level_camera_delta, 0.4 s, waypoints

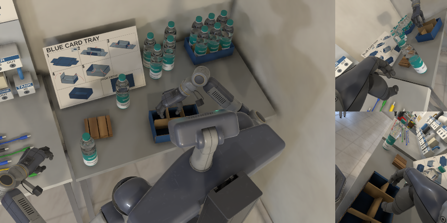R 110 1507 971, -2 100 -5, -97 -3 -24, 52, tips 15 13 125, 24 80 126, 7 80 125, -10 40 66, -21 40 59. L -362 1442 689, 15 93 34, -37 37 -85, 26, tips 15 -26 124, 23 -67 125, 6 -67 125, -10 -40 66, -22 -39 59. Base. Camera 1635, 6 84 54, 100 -7 0

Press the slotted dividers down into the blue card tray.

R526495507503502501500t500500500i500500500m500500500r500500500l500500500 L500500500500500500499i500500500m500500500r500500500l500500500 B500500500
